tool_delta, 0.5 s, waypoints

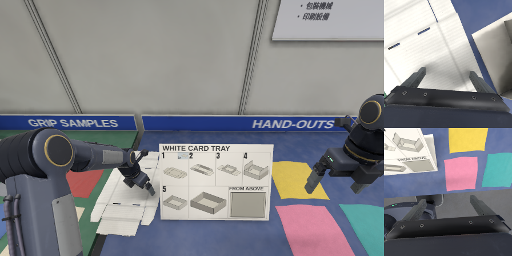R 360 397 270, 0 100 0, 100 0 0, 110. L -219 685 475, 12 98 16, 83 -1 -56, 110. Base. Camera 1510, 0 61 80, 100 0 0

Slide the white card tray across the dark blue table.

R500500500 L525473511500500500500 B500500500
